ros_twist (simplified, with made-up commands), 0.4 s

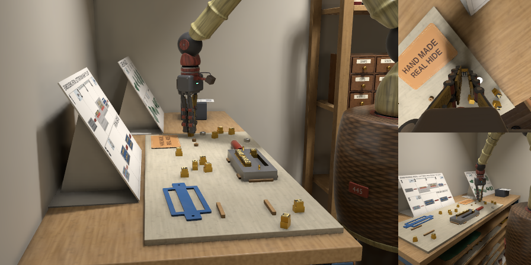R 392 -557 887, 0 0 -100, -87 -49 0, 15. Base. Camera 1088 713 1197, -48 -85 -22, -87 50 -1

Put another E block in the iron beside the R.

twist: {linear: {x: 0.001, y: 0.001, z: 0.036}, angular: {x: 0.00, y: 0.00, z: 0.01}}
gripper: {position: 0.010}
cmd_vel: {linear: {x: 0.000, y: 0.000}, angular: {z: 0.000}}
